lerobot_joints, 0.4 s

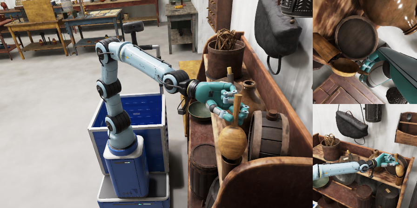R joints -45 -3 15 88 -10 -8 -92, 823 520 211, 98 17 10, -15 97 -19, 11, tips 17 41 148, 27 70 149, 7 70 149, -12 51 67, -26 50 60. Camera 1336 350 604, -84 -8 -54, -3 100 -9
{"j1.pos": -44.9, "j2.pos": -2.7, "j3.pos": 15.1, "j4.pos": 87.6, "j5.pos": -9.9, "j6.pos": -8.0, "j7.pos": -92.4, "grip.pos": 9, "thumb_x.pos": 17.3, "thumb_y.pos": 41.2, "thumb_z.pos": 147.6, "index_x.pos": 27.5, "index_y.pos": 69.5, "index_z.pos": 149.1, "middle_x.pos": 7.1, "middle_y.pos": 69.6, "middle_z.pos": 149.3, "ring_x.pos": -11.8, "ring_y.pos": 50.7, "ring_z.pos": 67.0, "little_x.pos": -26.0, "little_y.pos": 49.8, "little_z.pos": 60.5}

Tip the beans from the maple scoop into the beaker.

{"j1.pos": -45.4, "j2.pos": -6.4, "j3.pos": 20.0, "j4.pos": 93.4, "j5.pos": -12.4, "j6.pos": -22.1, "j7.pos": -102.4, "grip.pos": 0, "thumb_x.pos": 18.8, "thumb_y.pos": 64.4, "thumb_z.pos": 139.4, "index_x.pos": 25.6, "index_y.pos": 57.6, "index_z.pos": 144.2, "middle_x.pos": 6.5, "middle_y.pos": 57.5, "middle_z.pos": 144.0, "ring_x.pos": -11.9, "ring_y.pos": 51.0, "ring_z.pos": 66.9, "little_x.pos": -25.1, "little_y.pos": 48.9, "little_z.pos": 61.2}
